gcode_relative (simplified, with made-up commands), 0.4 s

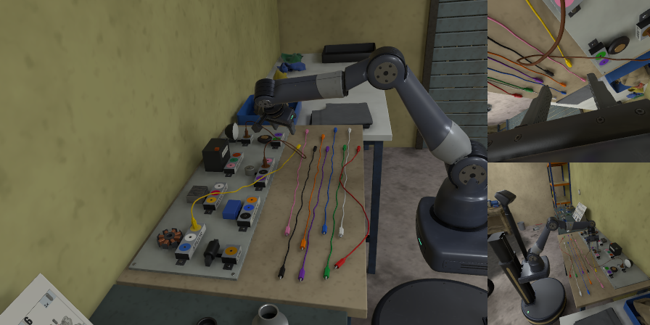R 604 -161 137, -10 -62 -78, 94 -32 13, 56. Base. Camera 372 1089 684, 26 -85 -46, -96 -24 -11

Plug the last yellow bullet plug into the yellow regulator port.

G91 G1 X-14.6 Y-57.4 Z-25.5 A-7.6 B8.8 C6.3 S56.2
